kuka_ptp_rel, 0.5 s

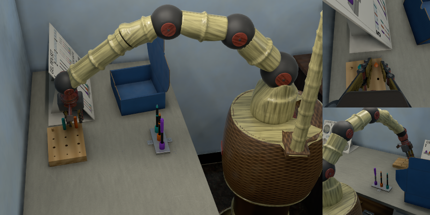R joints -6 47 23 59 -30 53 103, 793 -34 72, 8 -39 -92, -98 -21 0, 27. Torso joints 250. Base. Camera 367 1310 1193, 5 -79 -61, -100 -6 0

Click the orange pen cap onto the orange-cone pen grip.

GRIP(0.0)
